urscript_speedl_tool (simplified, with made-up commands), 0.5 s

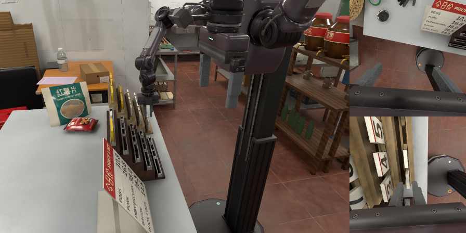R -123 640 1257, 0 100 0, 97 0 24, 19. L 94 196 504, 0 100 0, -34 0 94, 110. Base. Camera 743, 2 46 89, 100 -3 0

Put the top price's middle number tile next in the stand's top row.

right: speedl(in_tool([0.000, 0.001, 0.016, 0.00, 0.00, 0.00]), a=5)
right: rq_move(211)
left: speedl(in_tool([0.000, -0.001, 0.000, 0.00, 0.00, 0.00]), a=5)
left: rq_move(0)
set_base([0.000, 0.000, 0.000])
